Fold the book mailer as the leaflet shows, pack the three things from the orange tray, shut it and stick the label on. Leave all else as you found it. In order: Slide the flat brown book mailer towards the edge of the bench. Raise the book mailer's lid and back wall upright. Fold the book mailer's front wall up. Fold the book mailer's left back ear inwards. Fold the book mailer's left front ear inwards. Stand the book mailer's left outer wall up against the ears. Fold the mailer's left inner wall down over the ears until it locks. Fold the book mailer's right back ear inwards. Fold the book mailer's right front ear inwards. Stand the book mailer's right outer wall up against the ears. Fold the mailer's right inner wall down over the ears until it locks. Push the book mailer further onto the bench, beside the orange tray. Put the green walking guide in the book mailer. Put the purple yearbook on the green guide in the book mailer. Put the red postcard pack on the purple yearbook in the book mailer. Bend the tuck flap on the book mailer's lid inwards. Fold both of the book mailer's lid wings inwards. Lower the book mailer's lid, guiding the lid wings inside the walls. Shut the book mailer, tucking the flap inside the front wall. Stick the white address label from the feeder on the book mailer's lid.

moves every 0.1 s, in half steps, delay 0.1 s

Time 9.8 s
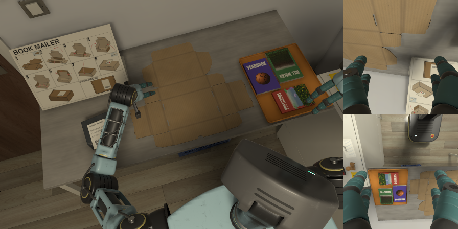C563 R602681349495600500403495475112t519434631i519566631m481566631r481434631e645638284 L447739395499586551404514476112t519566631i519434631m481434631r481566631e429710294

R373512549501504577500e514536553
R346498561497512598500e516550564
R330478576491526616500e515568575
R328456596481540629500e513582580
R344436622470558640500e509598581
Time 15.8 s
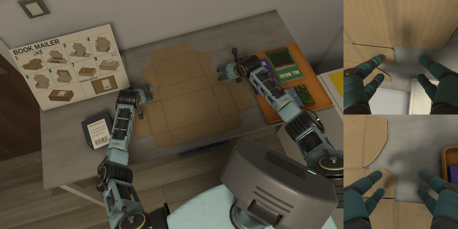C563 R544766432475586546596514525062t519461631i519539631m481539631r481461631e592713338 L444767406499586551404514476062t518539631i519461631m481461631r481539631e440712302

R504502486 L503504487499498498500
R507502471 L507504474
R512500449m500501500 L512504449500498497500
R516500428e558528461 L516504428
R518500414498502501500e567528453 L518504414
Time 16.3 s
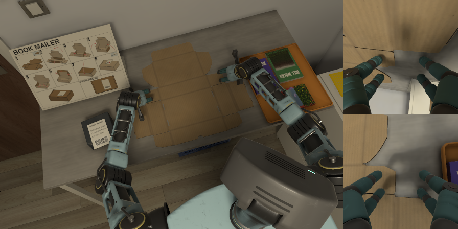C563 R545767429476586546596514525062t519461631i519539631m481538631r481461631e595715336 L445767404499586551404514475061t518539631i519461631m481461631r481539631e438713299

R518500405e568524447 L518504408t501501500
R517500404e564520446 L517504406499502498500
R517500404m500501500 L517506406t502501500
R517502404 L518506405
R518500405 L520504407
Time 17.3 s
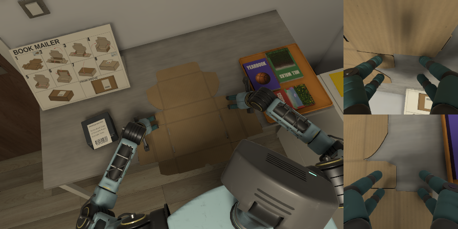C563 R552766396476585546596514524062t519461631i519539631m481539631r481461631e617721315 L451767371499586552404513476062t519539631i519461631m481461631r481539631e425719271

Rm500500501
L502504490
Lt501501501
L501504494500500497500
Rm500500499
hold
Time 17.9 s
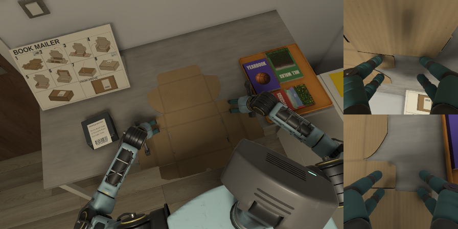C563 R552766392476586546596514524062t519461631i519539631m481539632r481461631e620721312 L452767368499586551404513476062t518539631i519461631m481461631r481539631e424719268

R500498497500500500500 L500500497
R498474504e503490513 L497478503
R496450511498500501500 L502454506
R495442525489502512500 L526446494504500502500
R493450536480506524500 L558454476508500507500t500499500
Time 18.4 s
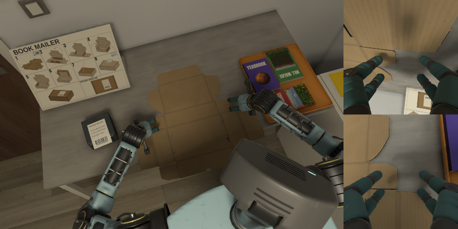C563 R552762393476586545596515523062t519461631i519539631m481539631r481461631e620720314 L452763368500586552404514476063t519540632i519461631m481461631r481539631e423719269

R492464545471508537500 L590470455513498510500
R490472552464510545500 L611482443517498512500
R491478556459510548500 L623488436520498515500
R490480557458510552500 L628490432520498515500
R488482558458510552500 L629492431520498515500
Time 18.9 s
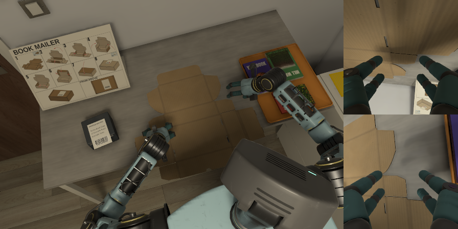C563 R550756402456585528590543511062t519461631i519539631m481539631r481461631e615719321 L471758359493580559403509477062t519539632i519461631m481461631r481539631e427722266

R487484557460512553500 L629492431521498514500
R483492549469514554500 L629492431521498514500
R480502542479518553500 L624494433519498513500
R477516532493524555500 L601508444516500510500
R475526526504532556500 L575526460512500508500
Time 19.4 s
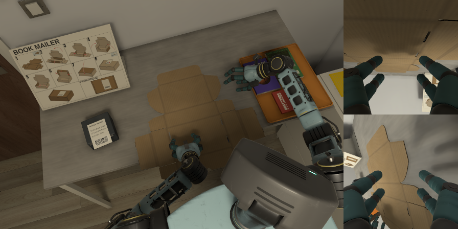C563 R547754413428568515567573491062t519461631i519539631m481539631r481461631e605718330 L496757346484570569403502476062t519539632i519461631m481461631r481539631e442731264

R474536521511536555500 L544548475
R474538519513536551500 L521560485
R482528512512528537500 L507552492
L501538494
R497506500 L499526496
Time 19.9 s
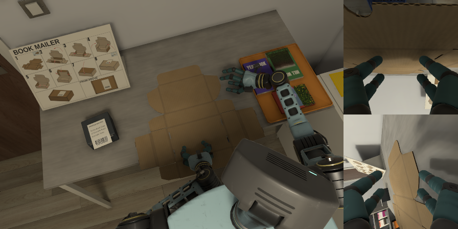C563 R541759418414539534536592485062t519461631i519539631m481539631r481461631e597724324 L503765342482567572403500476062t519539632i519461631m481461631r481539631e449734262

R497504497 L499520496
R479500499
R456500502500498500500
R438498504 Lt500500499
R430498503500496500500
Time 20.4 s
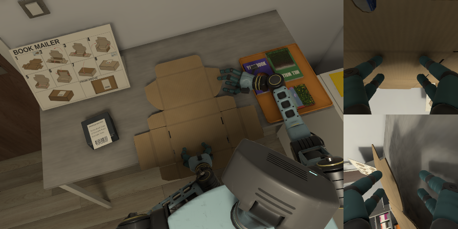C563 R538760418414537536534593486062t519461631i519539631m481539631r481461631e595725323 L503768342482567572403500476062t519539632i519461631m481461631r481539631e449734261

R430496503
R432498501500496500500
R452498501 L499492498
L499484498
R489496499 L498474504
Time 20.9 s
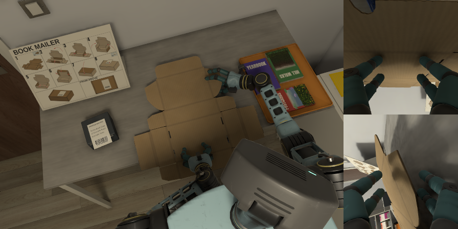C563 R525760419413537534534593486062t519461631i519539631m481539631r481461631e588724327 L503768342483567572403501476062t518539631i519461631m481461631r481539631e448734261

L497472513
Rm500500501 L492474532503500500500
L486482553504500502500
L480488568506500501500
L480494570506500501500
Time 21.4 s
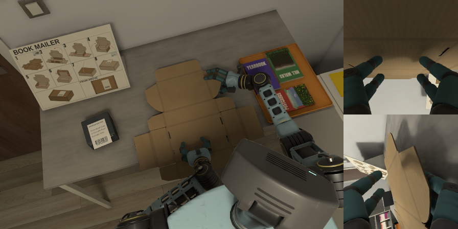C563 R524760419413537534534593486062t519461631i519539631m481540631r481461631e587724327 L502764347482566573403500476062t519539631i519461631m481461631r481539631e449734263

L483504555
L489514534503500500500
Rm500499500 L494520518
L498524507
R500498497 L500524500
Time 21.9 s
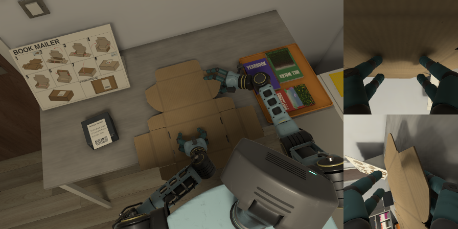C563 R524760419413537534534593486062t519461631i519539631m481540631r481461631e587724327 L500766357482565574403501476062t519539631i519461631m481461631r481539631e449733269

L499526498t500500501
L499524498
hold
Lt501499501i500499500
Rm500497500
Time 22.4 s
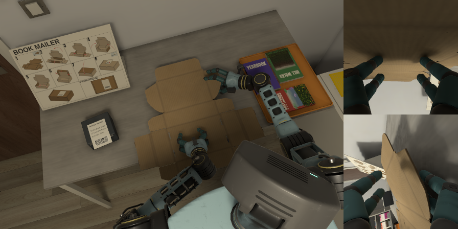C563 R524760419413536534534593487062t519461631i519539631m481540631r481461631e587724327 L500767357482564575403501475062t518540631i519462631m481461631r481539631e450733269

Rm500497499
Lt502498501
R500498500502500499500 Li500498501
R501490494507494499500
R501482489517490502500 L499522498
R501476486523486502500
R501472482527484504500 L499524498t503498501
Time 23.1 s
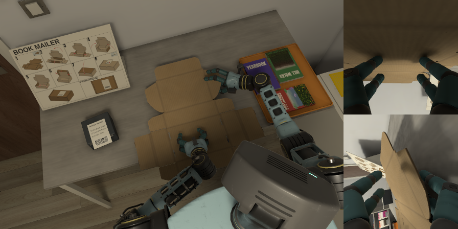C563 R524758418412534533534594493062t519461631i519539631m481539631r481461631e587724327 L500767357481564575403501475062t518539631i519461631m481461631r481539631e450734269

R501464476533478506500
R503458469542472507500 Lt503498500
R505454462548466505500
R507454458550460501500m500497501 Li500498500
R508456455550458498500m500496501
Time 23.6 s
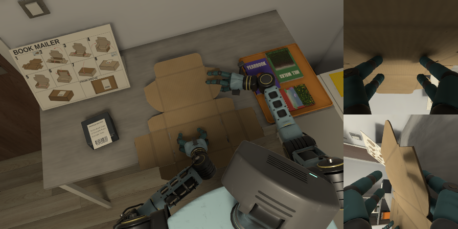C563 R525751412406523525529593524062t519461631i519539631m481540631r481461631e589726324 L500767357482564575403501475062t518539631i519461631m481461631r481539631e450734269

R509456454549458497500
R511460450547458495500m500494500 Lt503498501i500498501
R511462444547456495500
R515466442546456493500 Li500497501
R516468438548456492500m500494500
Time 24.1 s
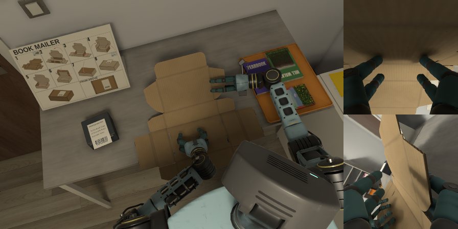C563 R527742402402521505520577561062t519461631i519539631m481540631r481461631e593725324 L500767357481564575403500475062t518539631i519461631m481461631r481539631e450734269

R520472435548458492500
R521476434549458494500
R521486431549458494500m500494499 Lt503497500
R523494430549458494500e539500484
R525500429549460494500
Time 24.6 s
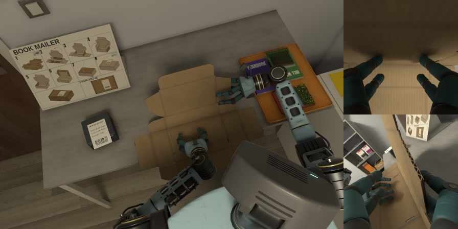C563 R531738388405528486502550586062t519461631i519539631m481539631r481461631e599725322 L500767357481564575403500476062t518539631i519461631m481461631r481539631e450734269

R525504429550460495500
R526512430550460498500 Lt504497501
R527518435550460498500
R526526437551460500500
R526532440550460501500m500497500
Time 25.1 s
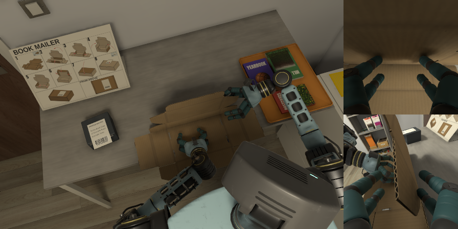C563 R536740374412539474479517596062t519461631i519539631m481538631r481461631e606726317 L500766357481564575403500476062t519539631i519461631m481461631r481539631e450734269

R526536446548458502500
R525540451549458504500m500498500
R523542458546458506500
R519544464543460509500
R514534476531470506500m500498500
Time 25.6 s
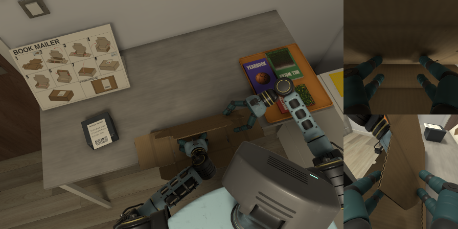C563 R541747363419548465453483587062t519461631i519539631m481538631r481461631e611726311 L500766357481564575403500476062t519539631i519461631m481461631r481539631e450734269

R507518492518482503500m500499500 Lt503497500
R493496523509496505500
R485480551509502508500
R479484566516506510500
R480494568525504508500
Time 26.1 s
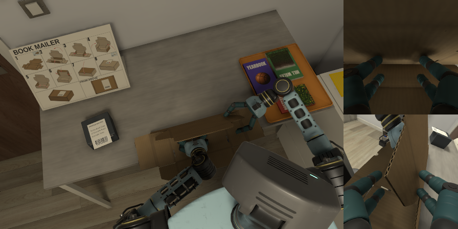C563 R541748365420549464447470579062t519461631i519539631m481538631r481461631e611726312 L500766357481563575403500476062t519539631i519461631m481461631r481539631e450734269

R484514562533502506500m500500501
R489528556541502503500m500501500 L497526500496500498500
R490540552545502502500 L497526503485500494500
R491542549548500499500m500501500 L497526505472500491500
R491536543548494502500m500501500 L496528508461500487500t502498500
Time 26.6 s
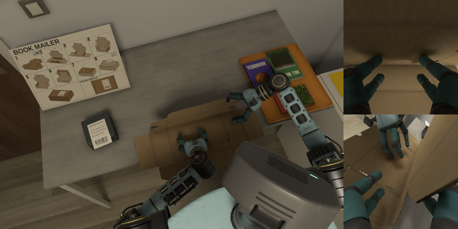C563 R539752377418553478449449570063t519461631i519540631m481538631r481461631e607726317 L500767357482566573403500476062t519539631i519461631m481461631r481539631e450734269

R492528538549488504500 L496528508456500487500
R492518532548482505500 L495530509454500488500
R493508526549476507500i500498500 L496530508454500488500
R493504523546472506500 L496530508454500488500
R493502523546470506500i500498499 L496532508456500487500
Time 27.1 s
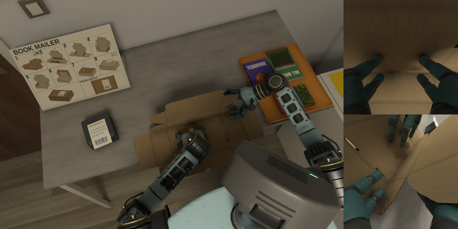C563 R537756384418556487445429543062t519461631i519539631m481539631r481461631e606726318 L499767359488586550403500476062t519539630i519460631m481461631r481539631e453733276

R492502522546468506500 L496532508457500488500
R494500521548468508500 L496532508457498488500
R488500520547470511500 L496532508457498488500i500499502
R482498519547470513500 L498530507458498490500t502499502
R477498519545470515500 L498528504471498493500
